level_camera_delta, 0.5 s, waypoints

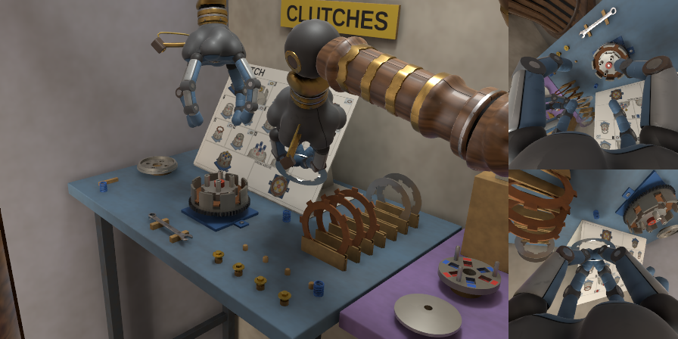R 96 324 895, 4 80 60, -44 -53 72, 1, tips 0 -10 177, 10 -1 177, 0 10 177, -10 1 178. L -68 269 972, 7 95 -31, -84 22 50, 108, tips 0 64 179, 64 0 179, 0 -64 179, -64 0 178. Base. Camera 1307, 0 36 93, 100 -1 0

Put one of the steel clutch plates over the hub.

R376487494559456482499t500532475i457501460m500456460r545500459 L500500500500500500499t500500500i501500500m500499500r500500500 B500500500
